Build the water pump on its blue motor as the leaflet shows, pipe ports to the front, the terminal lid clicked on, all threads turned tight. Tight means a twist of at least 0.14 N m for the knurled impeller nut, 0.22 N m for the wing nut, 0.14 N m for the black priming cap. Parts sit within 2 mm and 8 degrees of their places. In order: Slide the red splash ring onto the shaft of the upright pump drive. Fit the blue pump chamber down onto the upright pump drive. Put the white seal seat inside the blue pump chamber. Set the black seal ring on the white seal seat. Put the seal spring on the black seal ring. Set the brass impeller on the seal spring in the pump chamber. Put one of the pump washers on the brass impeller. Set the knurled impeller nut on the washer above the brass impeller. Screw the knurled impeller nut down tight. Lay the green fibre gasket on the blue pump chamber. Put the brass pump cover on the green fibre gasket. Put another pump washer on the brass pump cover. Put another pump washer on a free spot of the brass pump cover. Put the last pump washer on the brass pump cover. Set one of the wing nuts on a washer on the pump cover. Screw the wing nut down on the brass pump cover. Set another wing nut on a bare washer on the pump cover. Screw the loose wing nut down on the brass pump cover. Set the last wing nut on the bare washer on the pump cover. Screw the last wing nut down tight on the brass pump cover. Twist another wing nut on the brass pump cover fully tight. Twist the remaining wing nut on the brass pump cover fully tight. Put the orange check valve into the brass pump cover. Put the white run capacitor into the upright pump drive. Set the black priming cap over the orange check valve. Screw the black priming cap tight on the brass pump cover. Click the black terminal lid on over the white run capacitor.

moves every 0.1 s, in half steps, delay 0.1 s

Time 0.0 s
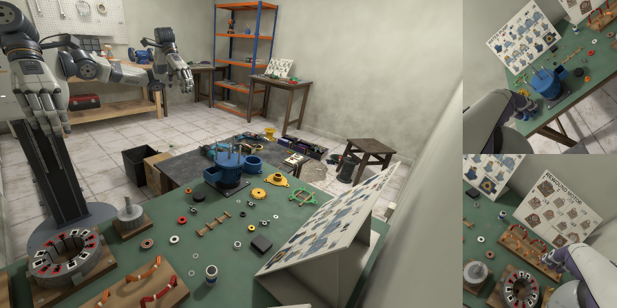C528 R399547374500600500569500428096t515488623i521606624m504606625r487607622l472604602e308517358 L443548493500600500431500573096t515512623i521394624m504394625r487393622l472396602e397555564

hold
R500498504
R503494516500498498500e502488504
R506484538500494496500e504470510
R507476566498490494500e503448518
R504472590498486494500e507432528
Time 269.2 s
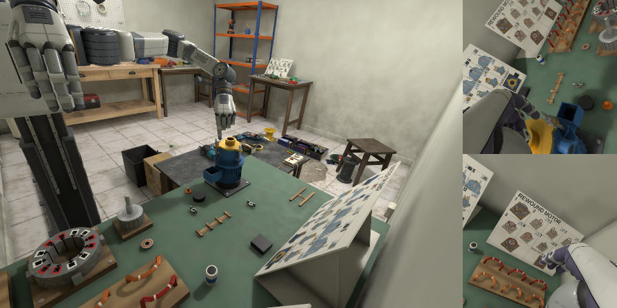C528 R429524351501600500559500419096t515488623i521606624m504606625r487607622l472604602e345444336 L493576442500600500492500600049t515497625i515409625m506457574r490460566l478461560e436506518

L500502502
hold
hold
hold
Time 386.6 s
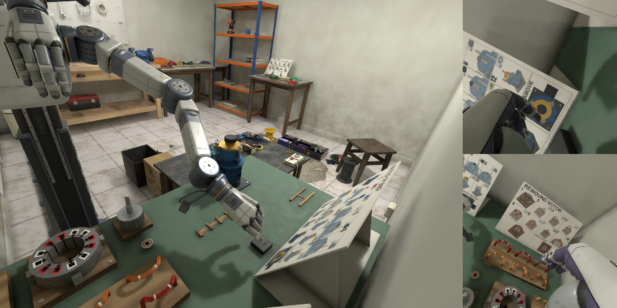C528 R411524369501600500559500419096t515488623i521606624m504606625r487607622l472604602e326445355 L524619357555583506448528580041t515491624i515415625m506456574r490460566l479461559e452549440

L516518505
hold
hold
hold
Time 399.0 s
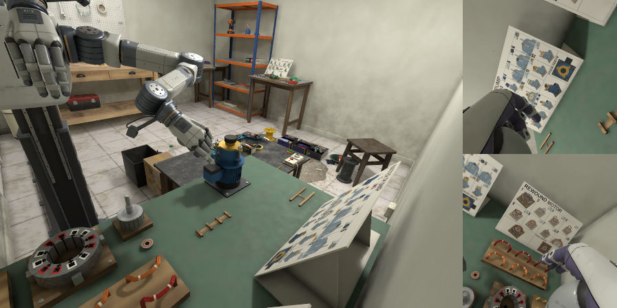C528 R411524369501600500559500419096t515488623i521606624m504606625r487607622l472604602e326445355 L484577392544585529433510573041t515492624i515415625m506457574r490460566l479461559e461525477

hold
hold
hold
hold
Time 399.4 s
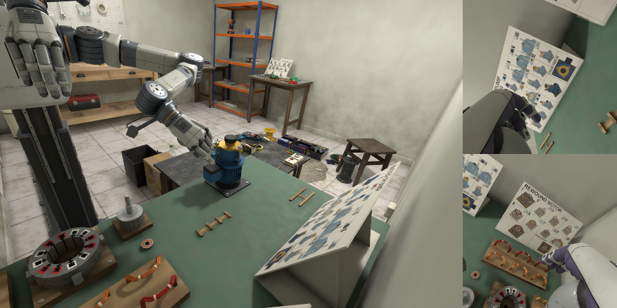C528 R411524369501600500559500419096t515488623i521606624m504606625r487607622l472604602e326445355 L484577392544585529433510573041t515492624i515415625m506457574r490460566l479461559e461525477

done
